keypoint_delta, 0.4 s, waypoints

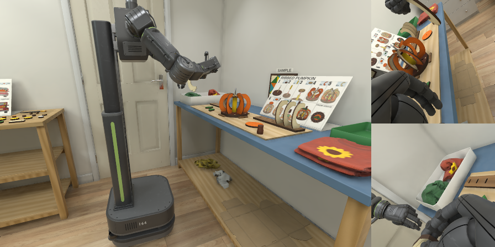R 61 -3 1203, -84 17 52, 54 28 79, 1, tips 13 31 105, 20 45 105, 8 44 105, -9 36 47, -18 35 43. L -41 106 1419, 0 100 0, -72 0 69, 18, tips 13 -24 104, 20 -55 106, 6 -54 105, -8 -34 55, -18 -33 50. Base. Camera 1088, 0 28 96, 100 1 0

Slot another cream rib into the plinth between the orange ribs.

R501501500503500504498498497t501518493i498493497m497491495r500499500l500500500 L501500500497501504503501498t500500500m500500500r500499500l500500500 B591499500
